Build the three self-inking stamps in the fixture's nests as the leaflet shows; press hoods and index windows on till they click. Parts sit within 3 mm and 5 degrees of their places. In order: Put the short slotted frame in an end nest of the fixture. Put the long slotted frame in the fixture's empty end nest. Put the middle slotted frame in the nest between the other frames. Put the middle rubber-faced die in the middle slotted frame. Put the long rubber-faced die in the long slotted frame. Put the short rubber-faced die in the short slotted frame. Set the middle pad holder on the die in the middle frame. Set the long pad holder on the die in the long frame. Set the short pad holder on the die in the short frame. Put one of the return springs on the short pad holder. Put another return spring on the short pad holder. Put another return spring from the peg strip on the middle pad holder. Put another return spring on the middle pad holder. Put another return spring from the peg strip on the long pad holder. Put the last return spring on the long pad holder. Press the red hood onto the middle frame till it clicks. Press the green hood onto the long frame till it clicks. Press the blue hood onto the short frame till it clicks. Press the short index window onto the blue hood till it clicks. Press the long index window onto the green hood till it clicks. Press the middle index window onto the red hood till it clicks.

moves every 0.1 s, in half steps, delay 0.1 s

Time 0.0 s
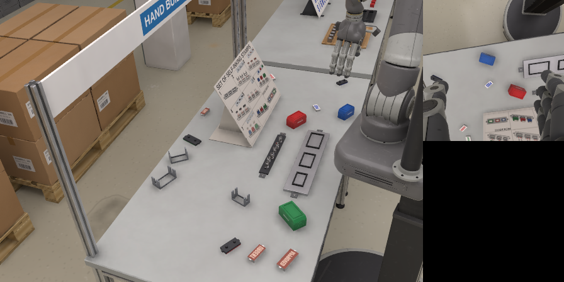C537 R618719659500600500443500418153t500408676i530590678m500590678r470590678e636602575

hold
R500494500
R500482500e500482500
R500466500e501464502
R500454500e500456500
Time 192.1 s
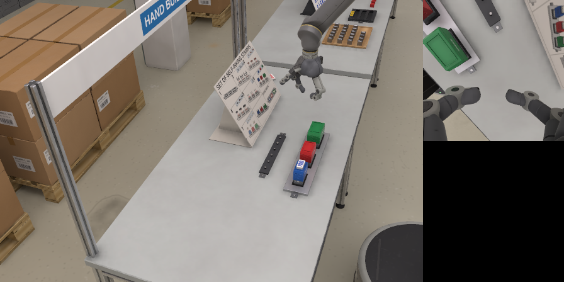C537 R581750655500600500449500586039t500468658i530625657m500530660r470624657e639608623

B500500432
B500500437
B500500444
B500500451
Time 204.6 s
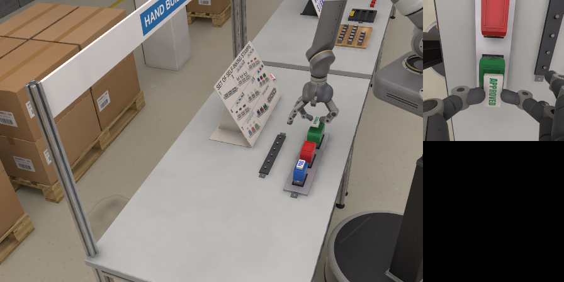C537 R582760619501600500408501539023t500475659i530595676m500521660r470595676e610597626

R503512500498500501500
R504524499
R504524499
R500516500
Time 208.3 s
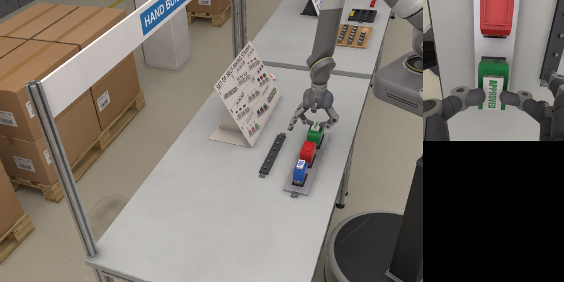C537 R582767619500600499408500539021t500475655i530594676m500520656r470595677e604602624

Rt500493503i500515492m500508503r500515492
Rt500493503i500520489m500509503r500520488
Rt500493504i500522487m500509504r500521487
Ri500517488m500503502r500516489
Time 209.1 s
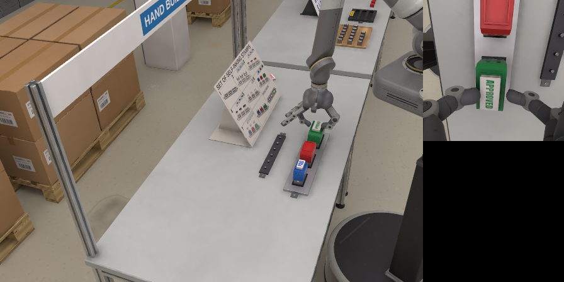C537 R582767619500600499408501539040t500467657i530623658m500530660r470623659e604602624

R500502500t500498502
R500490500t500503500m500495498r500502498
R504474507t500508498i500497502m500488495r500499501
R511456538t500513495i500494505m500482492r500495504
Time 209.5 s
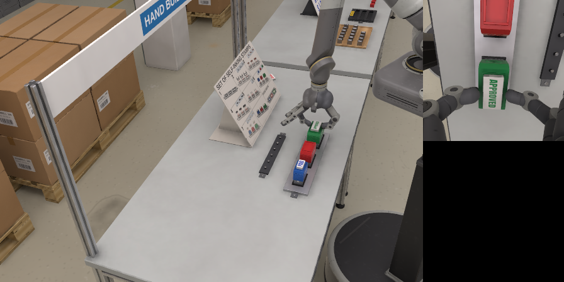C537 R582767619500600499408501539040t500466658i530622659m500529660r470622660e604601625

R520452574t500502500i500503497m500502501r500504496e567466556
R526466600i500509492m500508504e562476560
R529482614e554492569
R530492621i500505496e554502578
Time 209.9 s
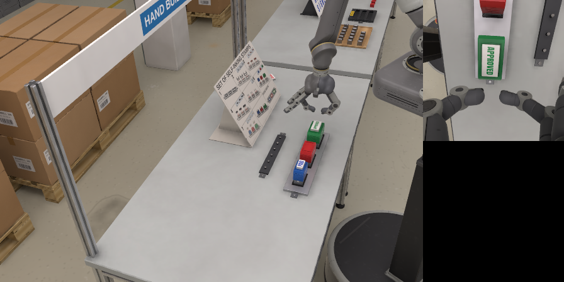C537 R586758633500600499408500539026t500473657i530619662m500522658r470622659e617595635

R531498625i500503497e554510578
R531500625e554514572
R529500624500500500500i500501499e553516568
R529500624e551520562
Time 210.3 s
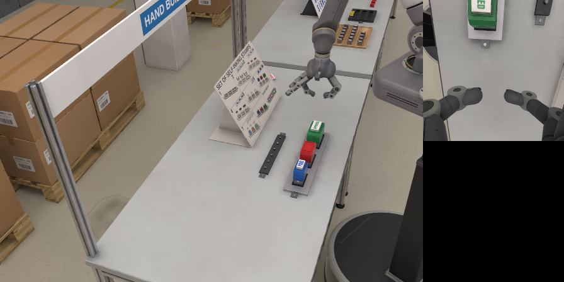C537 R592757660500600499408500539033t500470657i530624657m500527660r470625657e630596652

R528500625
R523500626
R516500627
R506500627500488500500
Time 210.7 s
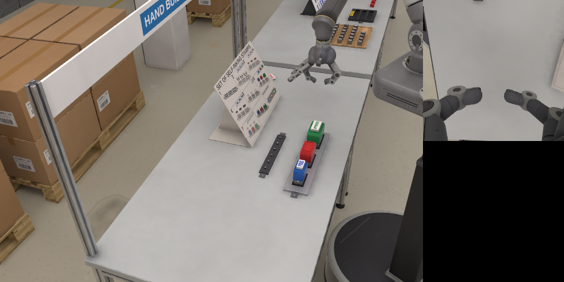C537 R598756688500600499408501539034t500470658i530625657m500527660r470625657e641601666

R495500626502474499500
R476500621503468500500
R455500615503466500500
R428500598503464500500
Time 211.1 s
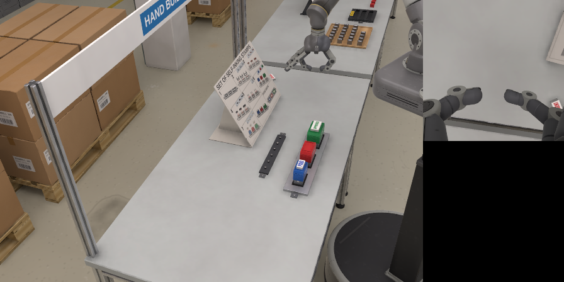C537 R597756716500600498403501523034t500470658i530625657m500527660r470625657e647612677

R404502582503464500500
R394510569503464500500
R392522561503464500500
R409546550503466503500
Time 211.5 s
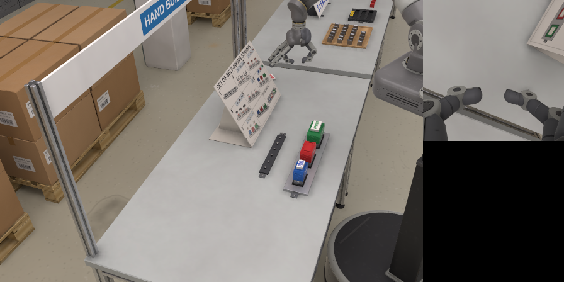C537 R578757735501600499400501496034t500470658i530625657m500527660r470625657e638629685

R431566536503468503500
R463562521504476502500
R484544508504486502500
R496522501
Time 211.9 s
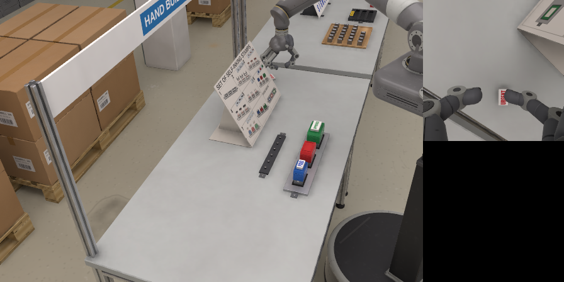C537 R562769744501600499404501473034t500470658i530625657m500527660r470625657e626649688

R499508498501498502500
hold
hold
B501500500
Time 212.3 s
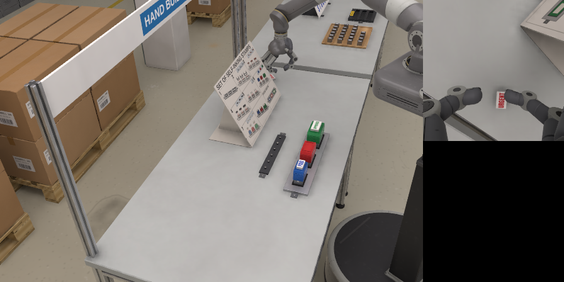C537 R562772744500600500405500470034t500470658i530625657m500527660r470625657e625652688

B508500500
B522500499
B533500494
B534499489
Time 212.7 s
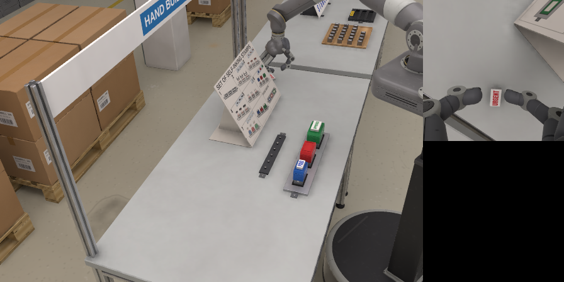C537 R556771744500600500405500468034t500470658i530625657m500527660r470625657e621651691

B525499489
hold
hold
hold
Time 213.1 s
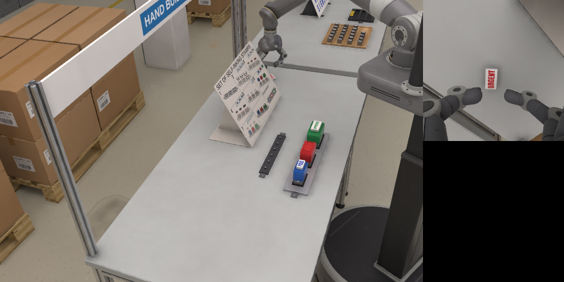C537 R552772756500600500404500470034t500470658i530625657m500527660r470625657e616652700

hold
hold
hold
hold
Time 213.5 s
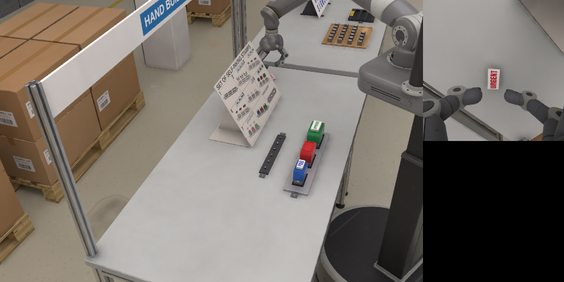C537 R552772755500600500404500470034t500470658i530625657m500527660r470625657e616652700

hold
hold
hold
R500518500 B500500500
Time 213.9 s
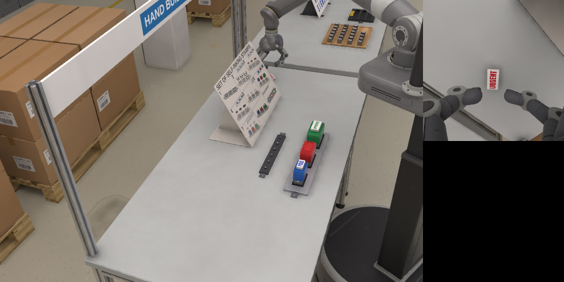C537 R552772755500600500405500470034t500470658i530625657m500527660r470625657e616652700

R500540500
R500548503
R500544503
R500534500
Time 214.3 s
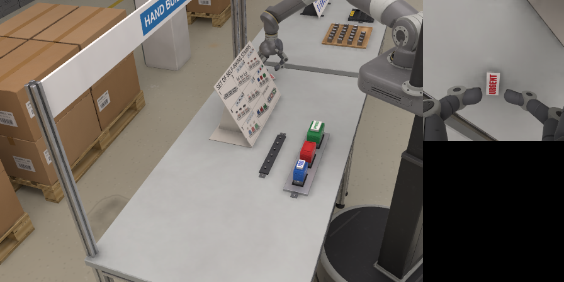C537 R552779755500600500405500470034t500470658i530625657m500527660r470625657e615657700

R500526500t500505500m500496500
R500518500t500512500m500488500
R500512500m500488500
Rt500510500m500493500
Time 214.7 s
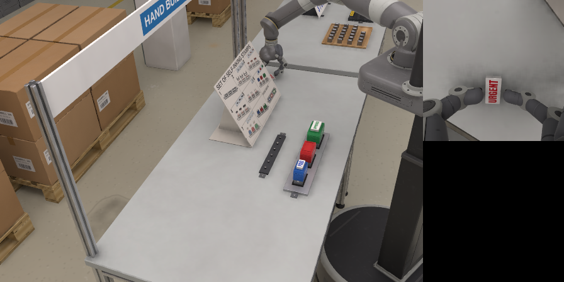C537 R552785755500600500405500470027t500474658i530625657m500524660r470625657e614662700

Rt500497499m500499499
Rt500502496i500497503m500490494r500497503
Rt500507494i500493506m500481489r500493506
Rt500512493i500493506m500477487r500493506
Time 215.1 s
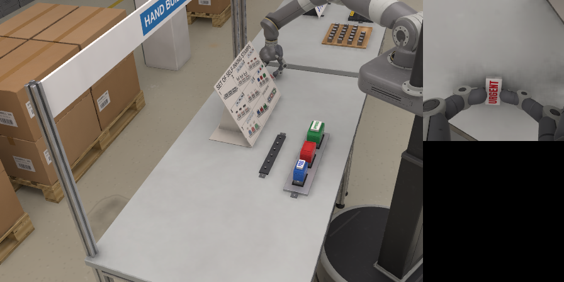C537 R552786755500600500405500470019t500477658i530624657m500519660r470624657e614662700

Rt500513493i500492506r500492506
Rt500515492i500492506m500477487r500492506
R500500500i500492506r500492506
R500496500i500492505r500492505
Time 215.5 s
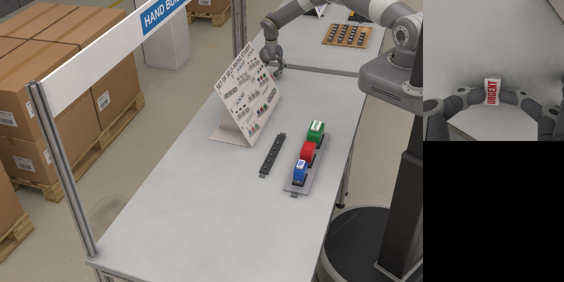C537 R552786755500600500405500470019t500476658i530615665m500518659r470615664e613662700

R500482500i500492505m500477487r500492505
R502464499t500516491i500492505r500492505
R503432497i500492505r500492505
R509406492i500493504r500492505
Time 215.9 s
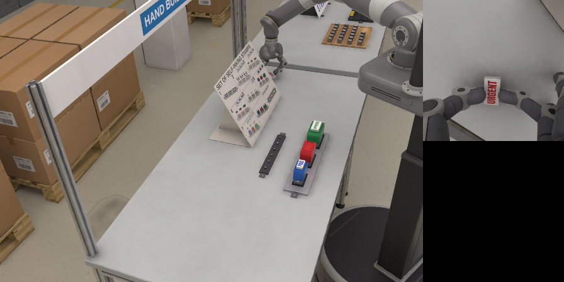C537 R552782755500600500405500470018t500476659i530606671m500517660r470606671e614659700

R519388485
R532386473
R552398457e559388480
R571422439
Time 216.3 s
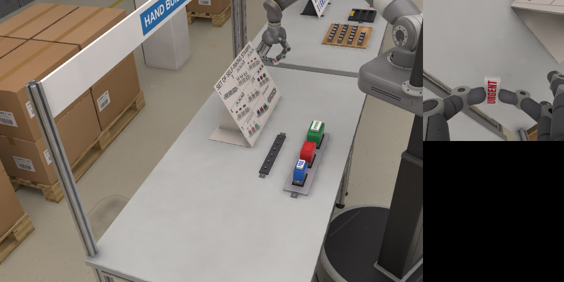C537 R556759752500600501405500470018t500476659i530599675m500518660r470598675e621637697

R587452426
R592478419
R587494410
R576498401499498498500
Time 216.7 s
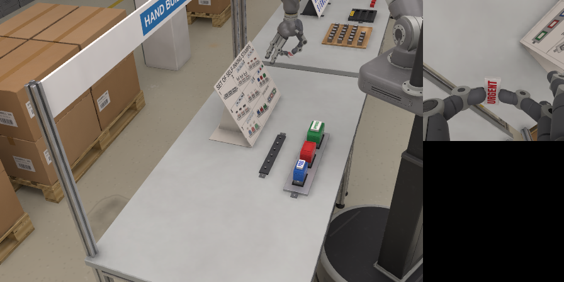C537 R574747736499600501405500470018t500476659i530599675m500518660r470598676e635615690

R558500388499482498500
R538500380497464500500
R522500376496450498500
R511500375497440497500e502470465
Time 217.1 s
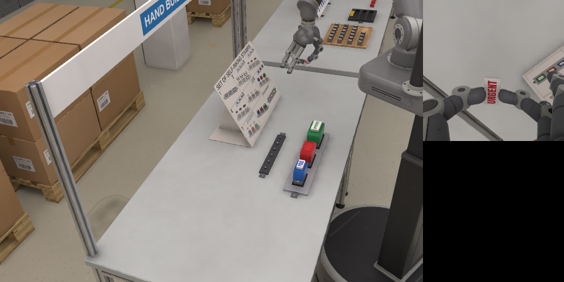C537 R587747712499600501410500457018t500476659i530599675m500518660r470598676e642601680

R499500373499436498500e493474467
R492500374499436498500e483478467
R486500374499436498500
R482500375497436500500
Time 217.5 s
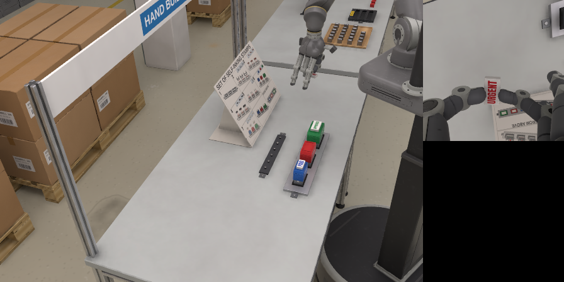C537 R588747684500600501440501420018t500476659i530599675m500518660r470598676e640595672

R481500376497436500500
R476500377500436500500
R475502375500436500500
R474502374497438500500t500516490i500498500m500478488r500501499
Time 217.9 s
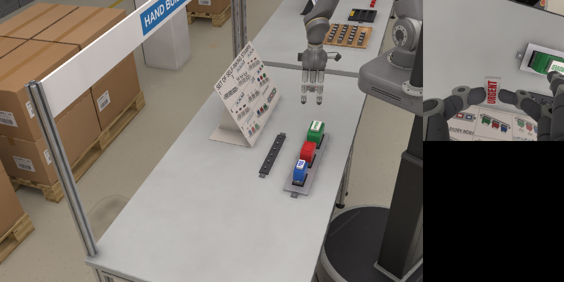C537 R584747657500600501486501401018t500476659i530599675m500518660r470598676e632592664

R473500377497438500500
R475500378497436500500
R475502375499436498500i500497501m500477487r500498500
R472506375500436500500
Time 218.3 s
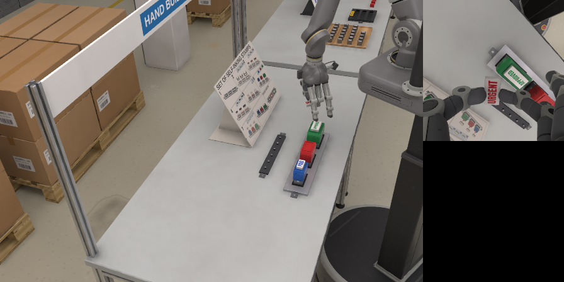C537 R578747629500600500534500406018t500477658i530597675m500518661r470598675e619593656

R472510378498436501500i500498501r500496501
R476518380497438500500e422540468
R479534393497442500500e417550465
R481546412498448501500e420552460
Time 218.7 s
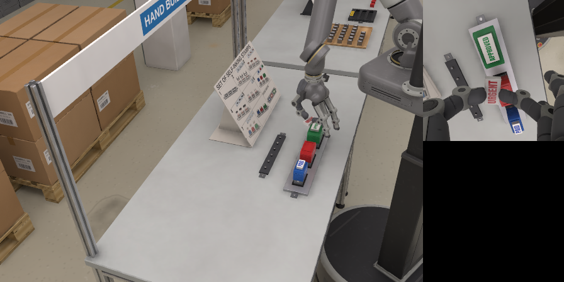C537 R573750602501600501575500434018t500477658i530595676m500518661r470595676e603599648

R488544445498462501500
R495532478498476501500
R500516497
R501504502
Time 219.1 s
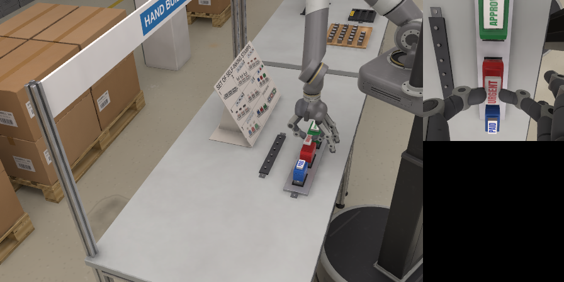C537 R570759588501600500592500460018t500477658i530595676m500518661r470594676e589609641

R500500500500500500500
hold
hold
R501514502
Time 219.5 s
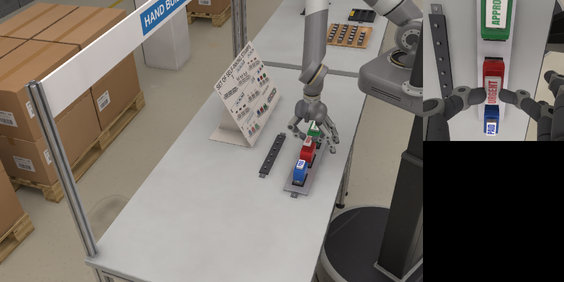C537 R570759588500600500592500461018t500477658i530595676m500518661r470594676e589609641

R503526503502502499500
R501524502
R500516500503500500500
R501514502
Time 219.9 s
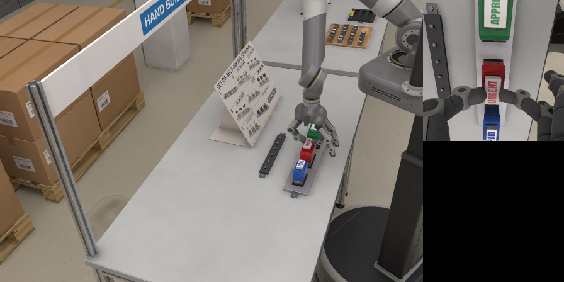C537 R570764589501600501592499460018t500477658i530595676m500518661r470594676e586612640

R501516502
R500518500
R500524500
R500526500t500514493m500476486
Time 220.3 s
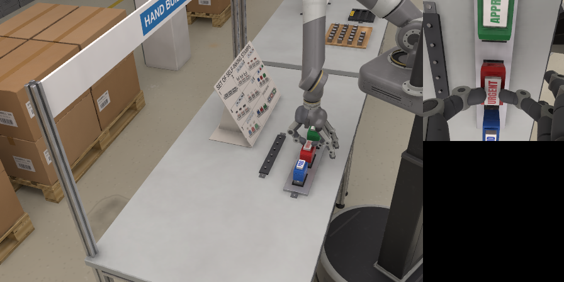C537 R570766589500600502592500460019t500477657i530595676m500518660r470594676e584613638

R500528500
hold
hold
hold
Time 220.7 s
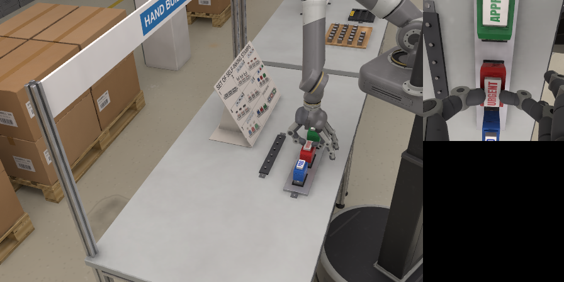C537 R570767588500600502592501460020t500476656i530595676m500519657r470594676e583614638

hold
hold
hold
hold
hold
R500520503
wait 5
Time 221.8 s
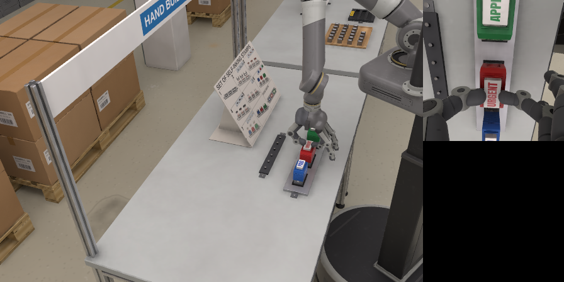C537 R570767589500600502592501460017t500477655i530595676m500517657r470594676e583614637

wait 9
Rm500479491
hold
R498520501
R498524501
hold
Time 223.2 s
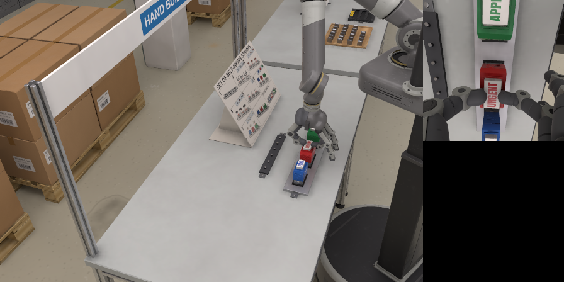C537 R570768589500600502592501460016t500478655i530595676m500517656r470594676e583614637

hold
R501526502
R501530502
hold
hold
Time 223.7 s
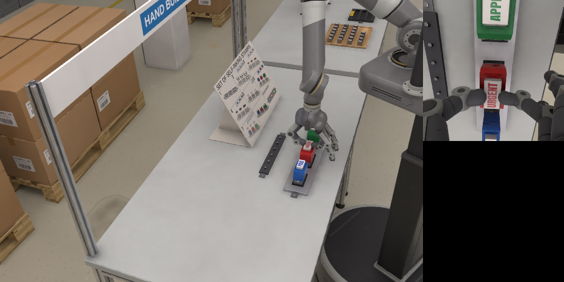C537 R570768589500600502592501460017t500477654i530595676m500517655r470594676e583615637

R500532500
R500536500
hold
hold
R501520502
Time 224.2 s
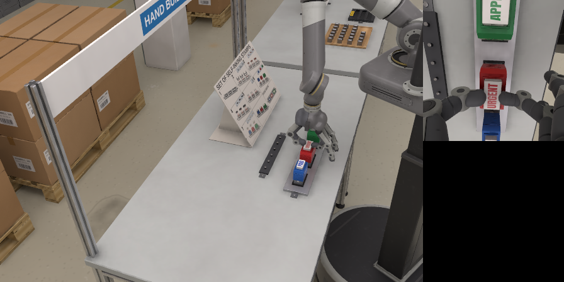C537 R570768588499600502592501460018t500477653i530595676m500518654r470594676e582615637

R501506502t500510499m500483496
R500506500t500503499m500493498
Rt500499498m500500498
Rt500498498m500501498
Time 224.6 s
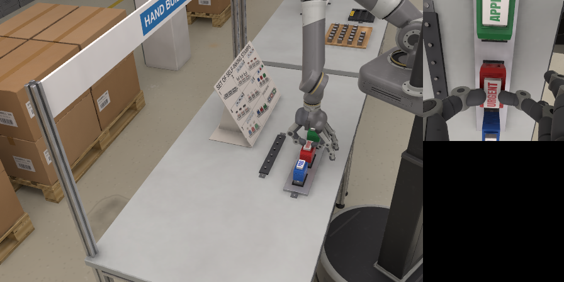C537 R570767588500600502592501460018t500476655i530595676m500517656r470594676e583614637

Rt500497499m500503499
R498506501499500498500t500496500
Rt500497501i500502499m500504502r500502499
Rt500497501
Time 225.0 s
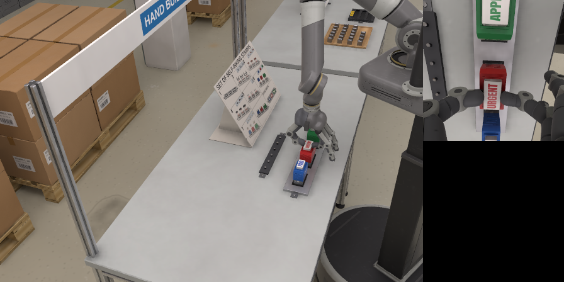C537 R570768589501600502592500460024t500473653i530595676m500520654r470594676e583615638

Rt500497502m500503501
Rt500499501
Rt500501500m500502501
hold
Rm500502502
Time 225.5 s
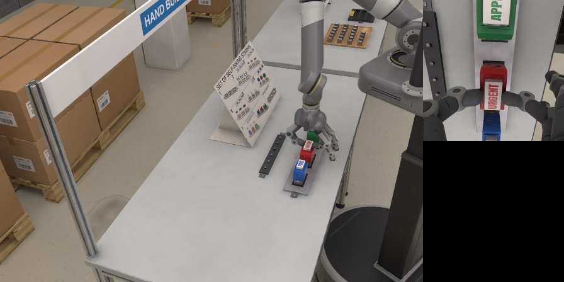C537 R570768589501600501592499460027t500472653i530596675m500522654r470596675e583615638

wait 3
R503500500t500497501i500506497m500506503r500506498
R502486499t500491507i500517491m500519514r500517491
R500466500t500485517i500520488m500533525r500520488
R498436501t500475520i500519487m500525518r500518488
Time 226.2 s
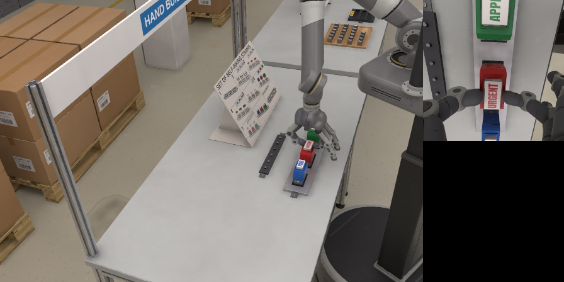C537 R570767588501600501592499460035t500470655i530602673m500528659r470602673e583614638

R500408500t500471515i500513490m500525509r500513490e563442526
R503396500t500469508i500509493m500522501r500509493e573438528
R503400500t500467503m500527500
R500426500t500468500m500528500r500503497
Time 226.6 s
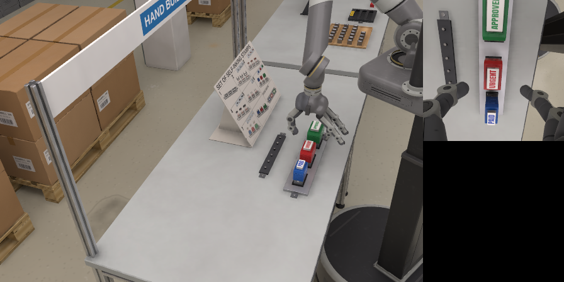C537 R570749589500600502592500460099t500440676i530622659m500562678r470621660e596602643

R500456500i500501499r500502499
R499480498
Rt500495499
R500500500t500498500
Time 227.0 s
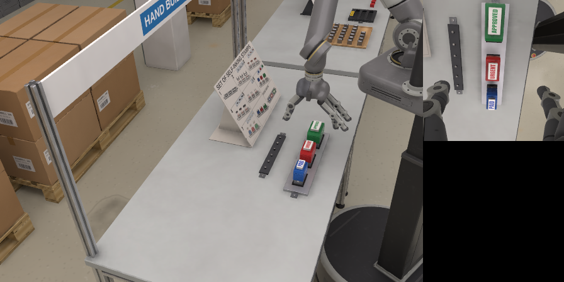C537 R570737589501600502592500460153t500409676i530624657m500590678r470625657e605595644

hold
hold
hold
hold
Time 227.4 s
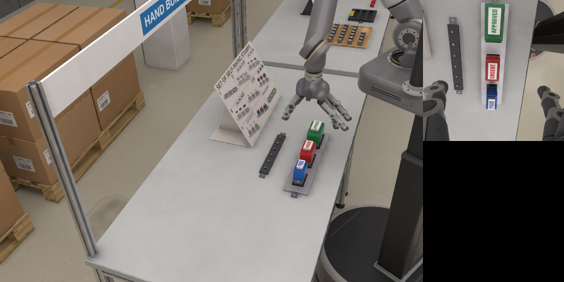C537 R570737589501600502592500460153t500407676i530624657m500590678r470625657e605596645

hold
hold
hold
hold
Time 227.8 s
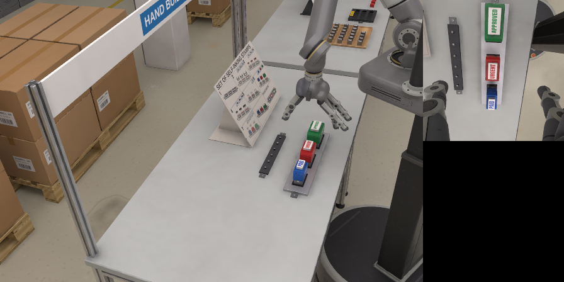C537 R570737589501600502592500460153t500407676i530624657m500590678r470625657e605596645

hold
hold
hold
hold
